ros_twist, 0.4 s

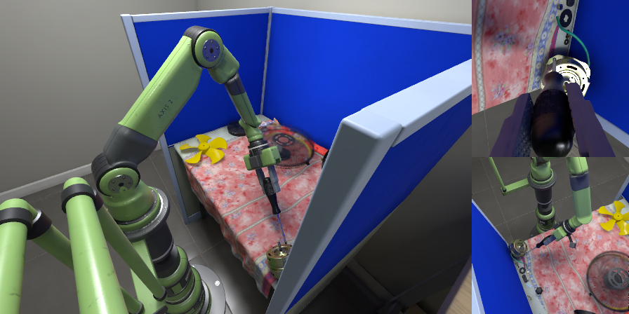R 367 -138 151, -11 -69 -72, 37 -70 61, 31. Camera 47 -410 646, 42 63 -65, 83 -56 0

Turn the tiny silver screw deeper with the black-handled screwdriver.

twist: {linear: {x: -0.003, y: -0.018, z: -0.015}, angular: {x: 0.00, y: 0.00, z: 0.00}}
gripper: {position: 0.000}
